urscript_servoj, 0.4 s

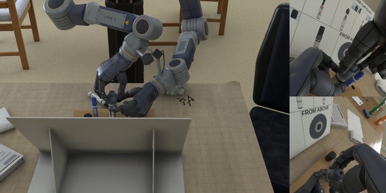R joints -13 70 -70 49 32 -115 127, 546 -8 998, 1 -1 -100, 26 -97 1, 21, tips 15 27 125, 24 62 125, 6 64 126, -10 43 56, -22 42 51. L joints 39 20 -57 74 88 -38 2, 544 -6 962, -1 -95 -31, -100 1 1, 10, tips 15 -29 124, 15 -63 126, 7 -45 63, -10 -43 56, -22 -42 51. Torso joints 681. Base. Camera 1465 98 1691, -80 -1 -60, 0 100 -1
servoj([-0.2267, 1.2192, -1.2293, 0.8599, 0.5672, -2.0152, 2.2080]) # right
rq_move(199) # right
set_thumb([0.015, 0.027, 0.125]) # right
set_index([0.024, 0.062, 0.125]) # right
set_middle([0.006, 0.064, 0.126]) # right
set_ring([-0.010, 0.043, 0.056]) # right
set_little([-0.022, 0.042, 0.051]) # right
servoj([0.6732, 0.3511, -0.9909, 1.2999, 1.5385, -0.6609, 0.0266]) # left
rq_move(229) # left
set_thumb([0.015, -0.029, 0.124]) # left
set_index([0.015, -0.063, 0.126]) # left
set_middle([0.007, -0.045, 0.063]) # left
set_ring([-0.010, -0.043, 0.056]) # left
set_little([-0.022, -0.042, 0.051]) # left
set_torso([0.681])
set_base([0.000, 0.000, 0.0000])

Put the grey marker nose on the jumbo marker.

servoj([-0.0785, 1.2030, -1.3486, 1.1279, 0.5544, -1.9053, 1.9852]) # right
rq_move(169) # right
set_thumb([0.014, 0.021, 0.125]) # right
set_index([0.024, 0.070, 0.125]) # right
set_middle([0.007, 0.071, 0.126]) # right
set_ring([-0.010, 0.042, 0.058]) # right
set_little([-0.022, 0.041, 0.053]) # right
servoj([0.6762, 0.3510, -0.9929, 1.3054, 1.5313, -0.6619, 0.0351]) # left
rq_move(255) # left
set_thumb([0.016, -0.036, 0.122]) # left
set_index([0.017, -0.054, 0.124]) # left
set_little([-0.021, -0.041, 0.051]) # left
set_torso([0.680])
set_base([0.000, 0.000, 0.0001])
